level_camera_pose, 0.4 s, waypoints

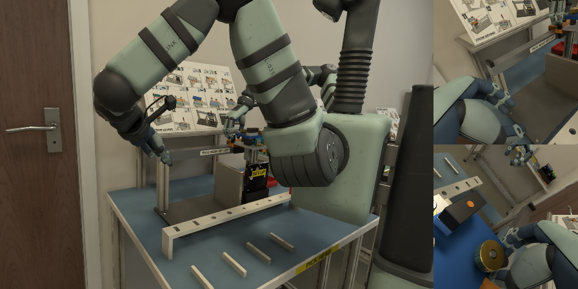R 73 153 885, 0 100 0, -81 0 -59, 22, tips 13 22 104, 20 55 105, 6 59 105, -9 35 49. L -111 166 574, 53 82 21, 37 -1 -93, 24, tips 12 -21 104, 19 -58 105, 5 -58 105, -8 -34 55. Base. Camera 401, 1 21 98, 100 -5 0
R518538471500600500419500441022t500500500i500500500m500500500r500500500 L472541394553582521537499407024t500500500i500500500m500500500r500500500 B500500500

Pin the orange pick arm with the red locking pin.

R518538471500600500419500441026t500498501i500504501r500498505 L472541393m501500500
